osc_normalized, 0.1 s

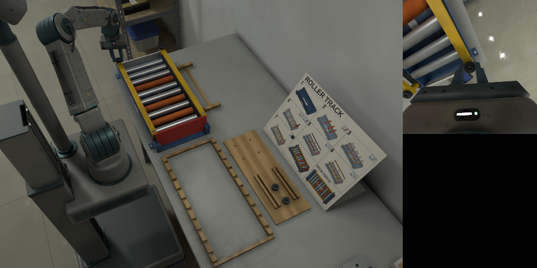R 250 522 905, 0 0 -100, -94 35 0, 25. Base. Camera 86 -785 1967, 25 56 -79, 91 -41 0

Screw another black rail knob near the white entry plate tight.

[0.000, 0.000, 0.005, -0.002, -0.002, 0.316, 0.27, 0.000, 0.000, 0.000]
